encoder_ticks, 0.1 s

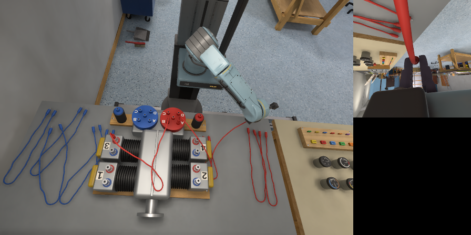R joints 17 50 60 100 -27 57 77, 499 274 175, -26 47 -84, -82 -57 -7, 13. Torso joints 576. Base. Camera 901 -174 883, -47 7 -88, -4 99 10
2236,2616,2727,3180,1742,2697,2927,13,576,0,0,2048

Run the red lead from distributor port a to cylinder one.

2233,2532,2725,3151,1689,2785,2901,0,576,0,0,2048
